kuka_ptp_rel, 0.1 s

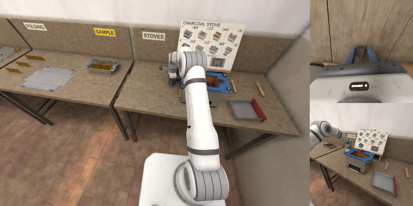R joints -8 56 66 1 58 86, 737 103 21, -1 1 -100, 98 21 -1, 36. Torso joints 469. Base. Camera -1 158 674, 62 6 -78, 10 -100 0

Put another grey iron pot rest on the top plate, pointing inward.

PTP_REL {A1 0.00, A2 0.11, A3 -0.13, A4 0.00, A5 0.03, A6 0.00}
GRIP(0.0)
